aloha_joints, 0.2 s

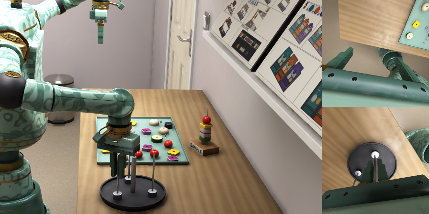R joints 77 85 -82 105 -123 95 110, 388 -479 94, 0 0 -100, -88 47 0, 13. L joints 109 75 -76 124 164 -142 108, 348 342 302, 0 0 -100, 0 -100 0, 110. Torso joints 354. Base. Camera 311 -1795 771, 13 93 -34, 99 -12 5
[1.899, 1.313, -1.321, 2.159, 2.857, -2.478, 1.878, 1.00, 1.340, 1.482, -1.439, 1.830, -2.146, 1.650, 1.922, 0.11, 0.354, 0.000, 0.000, 0.000]

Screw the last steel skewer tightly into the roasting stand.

[1.899, 1.313, -1.321, 2.159, 2.857, -2.478, 1.878, 1.00, 1.335, 1.484, -1.433, 1.832, -2.147, 1.649, 1.482, 0.11, 0.354, 0.000, 0.000, 0.000]
